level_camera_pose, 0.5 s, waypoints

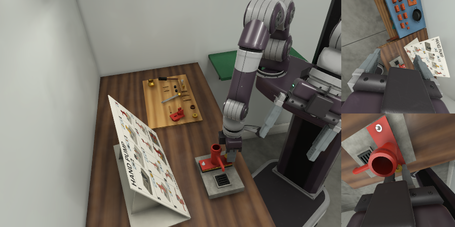R 156 748 607, 0 100 0, 2 0 100, 23. L 210 413 362, -43 86 -28, -86 -30 41, 94. Base. Camera 815, -5 66 75, 100 8 0
R539687402500600500502500600023 L552603341457586472414470541094 B500500500

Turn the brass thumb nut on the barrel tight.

R538687400500600500572500569038 L552603341458586472414471541094
